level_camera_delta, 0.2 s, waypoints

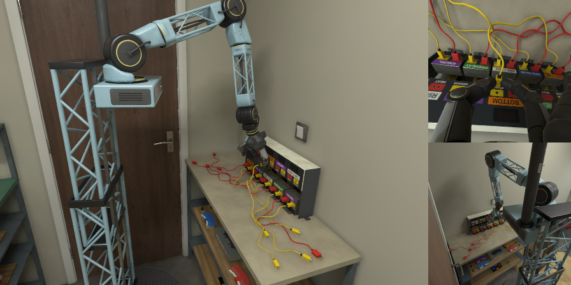R 254 548 1241, 34 93 16, -42 0 91, 7, tips 0 -19 175, 30 125 156, 0 12 177, -30 124 157. Base. Camera 737, 1 34 94, 100 -2 0

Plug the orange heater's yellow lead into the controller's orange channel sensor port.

R509500504500499500493t500524489i500500500m500467481r500500500 B500500500
